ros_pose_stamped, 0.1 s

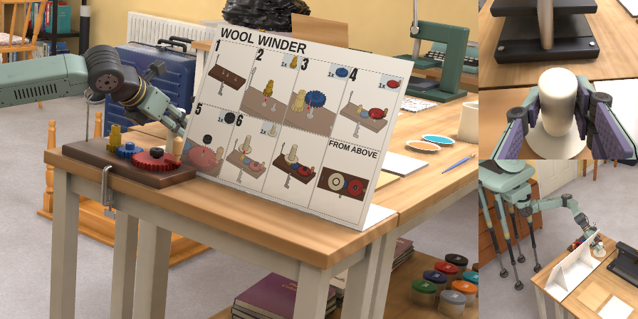R 901 67 62, 83 -13 -55, -15 -99 0, 35. Base. Camera -335 -820 467, 82 48 -29, 53 -84 10
pose: {position: {x: 0.9012, y: 0.0670, z: 0.0624}, orientation: {x: 0.878, y: -0.067, z: 0.473, w: 0.038}}
gripper: {position: 0.0352}
base: {forward: 0.0000, left: 0.0000, turn_left: 0.000}

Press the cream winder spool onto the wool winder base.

pose: {position: {x: 0.8975, y: 0.0685, z: 0.0814}, orientation: {x: 0.878, y: -0.061, z: 0.473, w: 0.035}}
gripper: {position: 0.0004}
base: {forward: 0.0001, left: -0.0002, turn_left: 0.000}
